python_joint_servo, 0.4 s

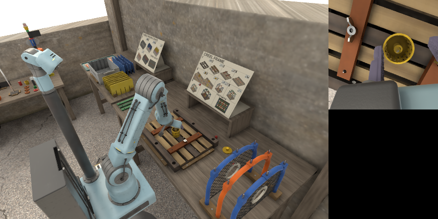R joints 1 30 28 132 34 -16 -39, 498 194 104, 47 29 -83, 52 -86 -1, 64. Torso joints 497. Base. Camera -10 -622 950, 39 70 -60, 84 -54 -8
arm.servo_j([0.016, 0.520, 0.486, 2.296, 0.593, -0.278, -0.675])
arm.gripper.move(0.064)
torso.move(0.497)
base.move(0.000, 0.000, 0.000)

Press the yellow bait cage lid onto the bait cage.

arm.servo_j([-0.017, 0.498, 0.223, 2.128, 0.465, 0.130, -0.864])
arm.gripper.move(0.032)
